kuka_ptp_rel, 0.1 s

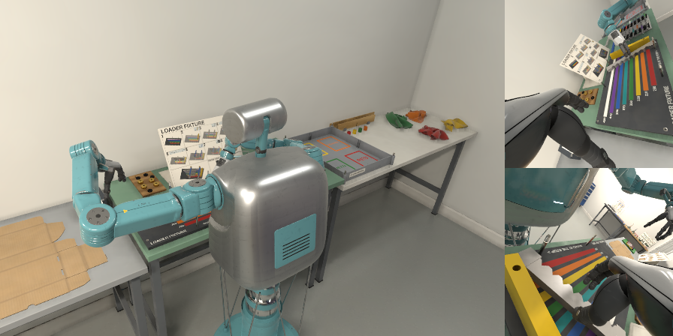R joints 76 32 -71 102 98 -73 -45, 417 -40 64, 0 1 -100, -33 94 1, 45, tips 15 17 124, 24 77 125, 7 77 125. L joints 91 95 -62 109 115 -76 -29, 400 418 228, 0 0 -100, -71 71 0, 96, tips 15 12 123, 21 -106 124, 4 -106 125. Torso joints 274. Base. Camera -765 658 970, 69 -51 -50, -57 -82 5

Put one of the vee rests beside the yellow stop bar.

R: PTP_REL {A1 -0.22, A2 -0.69, A3 -1.10, A4 -0.62, A5 -1.62, A6 -0.03, A7 0.19}
R: GRIP(45.0)
L: PTP_REL {A1 -0.01, A2 -0.03, A3 -0.01, A4 -0.05, A5 0.00, A6 0.00, A7 -0.03}
